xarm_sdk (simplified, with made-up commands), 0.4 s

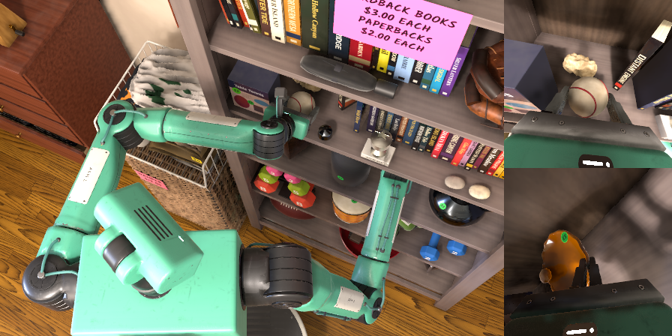R 571 -593 849, 76 -20 -61, -60 -58 -55, 6. L 535 -301 1128, 74 -36 -57, -45 -90 -1, 71. Camera -176 -305 2335, 41 10 -91, -1 -99 -11
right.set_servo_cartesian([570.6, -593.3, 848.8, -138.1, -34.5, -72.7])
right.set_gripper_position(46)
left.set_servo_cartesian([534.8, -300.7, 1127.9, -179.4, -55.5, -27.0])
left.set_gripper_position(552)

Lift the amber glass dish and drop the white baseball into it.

right.set_servo_cartesian([546.0, -601.4, 869.6, -133.0, -39.9, -84.0])
right.set_gripper_position(0)
left.set_servo_cartesian([534.6, -300.6, 1128.1, -179.4, -55.6, -27.0])
left.set_gripper_position(477)
